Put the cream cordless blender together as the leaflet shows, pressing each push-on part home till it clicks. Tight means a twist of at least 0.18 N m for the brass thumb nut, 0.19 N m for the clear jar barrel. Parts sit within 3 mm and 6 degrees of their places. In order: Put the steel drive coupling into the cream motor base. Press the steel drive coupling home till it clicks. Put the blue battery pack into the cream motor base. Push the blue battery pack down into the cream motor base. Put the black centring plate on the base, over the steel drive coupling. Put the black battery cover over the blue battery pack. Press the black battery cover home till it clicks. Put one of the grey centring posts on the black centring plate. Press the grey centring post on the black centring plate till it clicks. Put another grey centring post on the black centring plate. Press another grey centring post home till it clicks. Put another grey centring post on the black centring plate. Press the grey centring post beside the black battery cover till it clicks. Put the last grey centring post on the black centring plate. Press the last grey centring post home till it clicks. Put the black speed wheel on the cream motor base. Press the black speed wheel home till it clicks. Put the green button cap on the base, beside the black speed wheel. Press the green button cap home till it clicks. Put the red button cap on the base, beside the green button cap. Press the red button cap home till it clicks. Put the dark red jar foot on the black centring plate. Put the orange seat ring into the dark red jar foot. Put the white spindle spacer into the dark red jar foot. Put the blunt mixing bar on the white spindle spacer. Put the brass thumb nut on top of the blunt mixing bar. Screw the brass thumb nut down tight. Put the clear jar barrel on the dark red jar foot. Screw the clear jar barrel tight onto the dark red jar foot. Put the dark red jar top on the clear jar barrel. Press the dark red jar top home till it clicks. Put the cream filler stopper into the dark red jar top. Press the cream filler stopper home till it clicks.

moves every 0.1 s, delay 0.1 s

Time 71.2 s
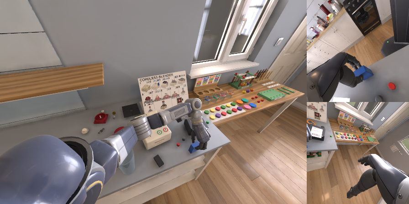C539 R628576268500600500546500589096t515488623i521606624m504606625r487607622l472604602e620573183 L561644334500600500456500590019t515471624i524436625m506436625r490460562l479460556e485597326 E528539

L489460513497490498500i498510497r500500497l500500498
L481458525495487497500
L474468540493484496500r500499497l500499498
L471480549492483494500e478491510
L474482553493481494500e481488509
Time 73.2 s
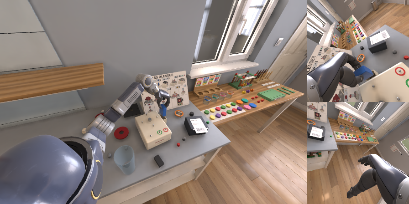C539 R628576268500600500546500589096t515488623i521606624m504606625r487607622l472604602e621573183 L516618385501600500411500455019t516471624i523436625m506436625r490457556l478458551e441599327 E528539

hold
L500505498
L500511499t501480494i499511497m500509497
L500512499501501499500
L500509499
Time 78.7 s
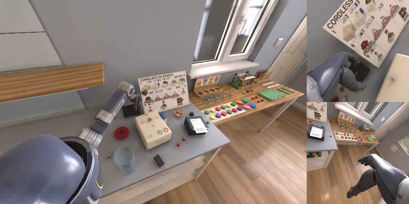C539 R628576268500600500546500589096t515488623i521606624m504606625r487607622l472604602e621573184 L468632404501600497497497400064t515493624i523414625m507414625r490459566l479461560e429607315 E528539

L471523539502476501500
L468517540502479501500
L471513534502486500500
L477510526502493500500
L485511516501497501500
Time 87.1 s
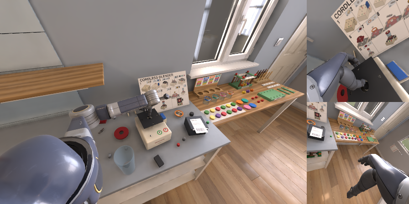C539 R628577268500600500546500589096t515488623i521606624m504606625r487607622l472604602e620573183 L489631384499600499544499410046t515484625i523424626m506424626r490458556l478459551e428584328 E528539

hold
hold
hold
L499501499t500491499i500505500m500505499r500499500
Lt501500500i500501500m500501500r500500499
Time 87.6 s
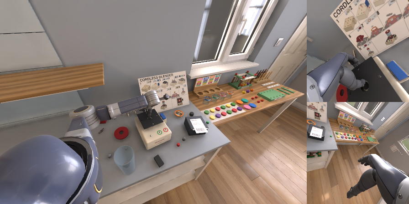C539 R628577268500600500546500589096t515488623i521606624m504606625r487607622l472604602e621573184 L489632384499600499544499410046t515484625i523423626m506424626r490458556l478459551e429585328 E528539

Lt500502500i500499500m500499500r500501500
L500499499t500503500i500497500m500497500r500501500
L500495498t500504500i500496500m500496500
L500491499t500507500i500493500m500492500r500501502l500501501
L499487499t500505500r500499504l500501503e501490504
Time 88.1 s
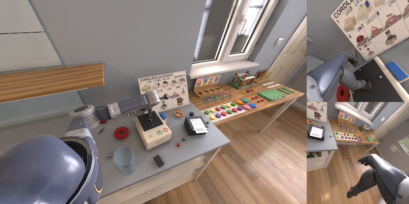C539 R628577268500600500546500589096t515488623i521606624m504606625r487607622l472604602e620573183 L489631383499600499544499410054t515488624i523419626m506419626r490459556l478459551e429584328 E528539

L499485499m500496500r500501505l501502506e501490504
L499490500l500500504
Lr500501506l500500502
Ll500500502
hold
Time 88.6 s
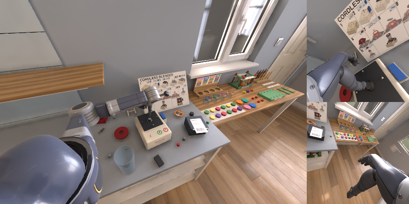C539 R628576268500600500546500589096t515488623i521606624m504606625r487607622l472604602e621573184 L489626384499600499544499410063t515492624i523415626m506414626r490460563l478460556e428581329 E528539

Lr500500502
Lt500499500l501500502
hold
L498500499
hold
L499499499
Ll500501501
hold
L500495499
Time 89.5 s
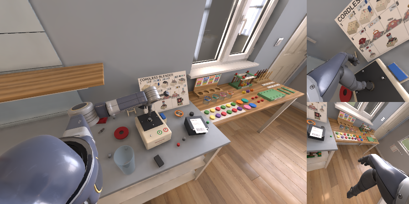C539 R628576268500600500546500589096t515488623i521606624m504606625r487607622l472604602e621573184 L489626384499600499544499410062t515492624i523415626m506414626r490460566l479461559e428581329 E528539

L499487499
L499489499
L499499499501500499500
L499504499
hold
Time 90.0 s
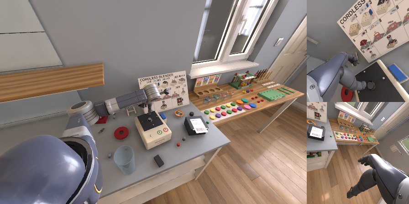C539 R628576268500600500546500589096t515488623i521606624m504606625r487607622l472604602e621573184 L489623384500600499544500410062t515492624i523415626m506414626r490460566l479461560e428580330 E528539

hold
L500500500
hold
hold
B500499503
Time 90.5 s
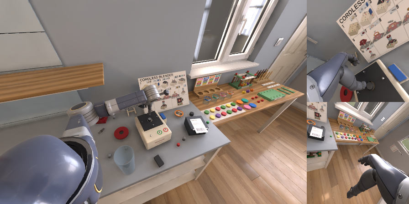C539 R628576268500600500546500589096t515488623i521606624m504606625r487607622l472604602e621573184 L489624384500600500544500410062t515492624i523415626m506414626r490460566l479461560e428581329 E528539

B501495511
B501490522
B502485533
B503481543
B504477553
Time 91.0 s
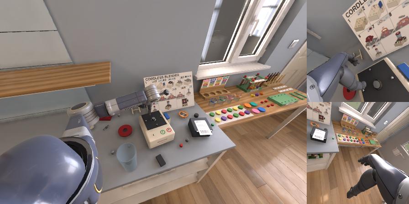C539 R628576268500600500546500589096t515488623i521606624m504606625r487607622l472604602e619573182 L489624384500600500544499410062t515492624i523415626m506414626r490460566l479461560e429581331 E528539

B505473561
B505470567
B506469571
B506468574
B506467575
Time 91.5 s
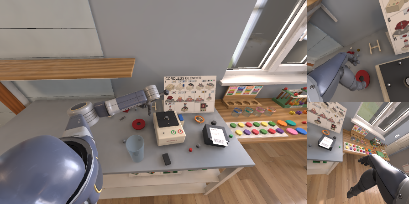C539 R628576268500600500546500589096t515488623i521606624m504606625r487607622l472604602e618573181 L489624384500600500544500410062t515492624i523415626m506414626r490460566l479461560e429581332 E528539

B506467575
B506469572
B506471568
B505473562
B504476555
